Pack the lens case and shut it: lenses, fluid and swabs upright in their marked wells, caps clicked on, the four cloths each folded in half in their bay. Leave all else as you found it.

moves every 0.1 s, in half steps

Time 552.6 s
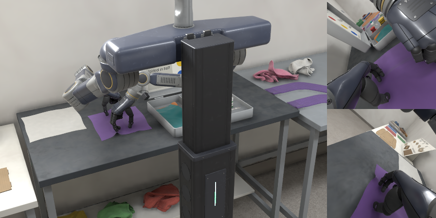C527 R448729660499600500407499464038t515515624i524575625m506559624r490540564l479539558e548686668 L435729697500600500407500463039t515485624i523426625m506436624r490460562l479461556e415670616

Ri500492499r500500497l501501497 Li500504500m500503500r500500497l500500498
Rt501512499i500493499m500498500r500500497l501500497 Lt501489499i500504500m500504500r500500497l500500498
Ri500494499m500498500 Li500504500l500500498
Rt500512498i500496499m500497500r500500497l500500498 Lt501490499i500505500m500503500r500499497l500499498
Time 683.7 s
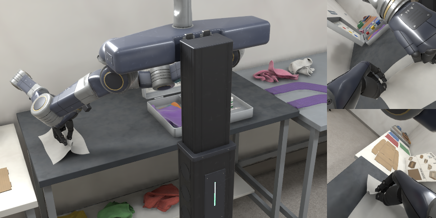C527 R396717615500600500408499460000t515536626i526548625m505550627r490543556l478542551e495665645 L381714652501600501408501462000t517460623i523448624m503454624r490457556l478458551e396666581

R513442501e501480524 L509444499e490476493
R517444501 L513444499500498500500
R523446501500498500500 L520444500500498500500
R531448504 L528448501500498500500
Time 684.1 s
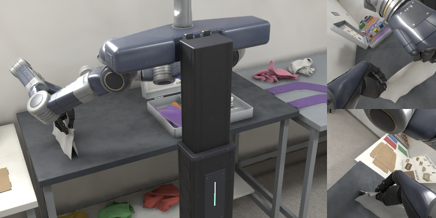C527 R399705615499600500408499460000t515536626i526548625m505550627r490543556l478542551e496662650 L383701652500600501408501460000t517460623i523448624m503454624r490457556l478458551e394663579

R541452506500498500500 L537452505
R547458507 L544456508500498500500
R550466510 L548466509
R549474512500498500500 L550474510500498500500
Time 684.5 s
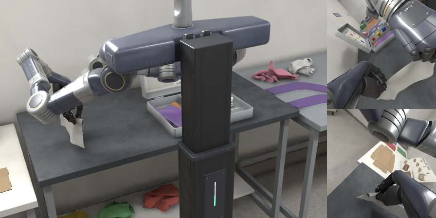C527 R408695617499600500409499459000t515536626i526548625m505550627r490543556l478542551e502663658 L392692653500600501409501459000t517460623i523448624m503454624r490457556l478458551e394663578

R551482513e529506530 L550480510e500502504
R551488513e531508530 L549486512e502502505
R553488514 L553488514e502504510
R555488514 L557490515
